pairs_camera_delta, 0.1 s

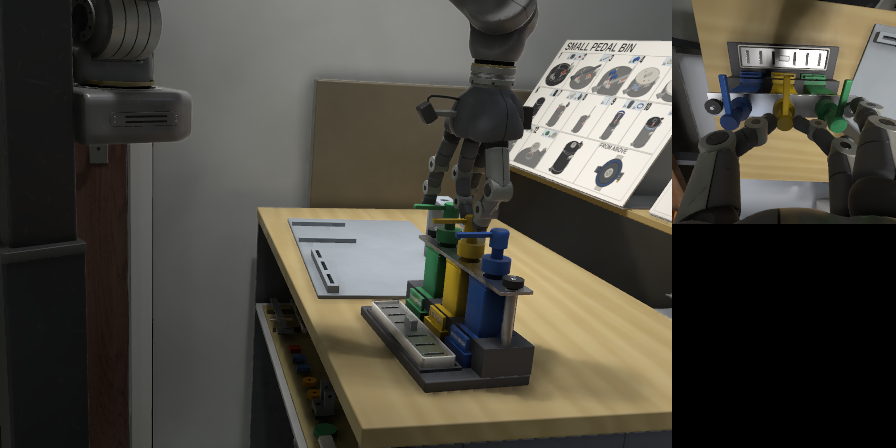R 194 -15 1003, -8 96 26, -25 -27 93, 19, tips 0 -21 174, 30 95 176, 0 21 177, -30 96 176. Base. Camera 1234, 6 -97 -24

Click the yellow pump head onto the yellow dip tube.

position x=+0 y=+1 z=+0 grip=-15 thumb thumb_x=+0 thumb_y=+14 thumb_z=-5 index index_x=+0 index_y=+0 index_z=+0 middle middle_x=+0 middle_y=-25 middle_z=-10 ring ring_x=+0 ring_y=+0 ring_z=+0 | base forward=+0 left=+0 turn_left=+0.0
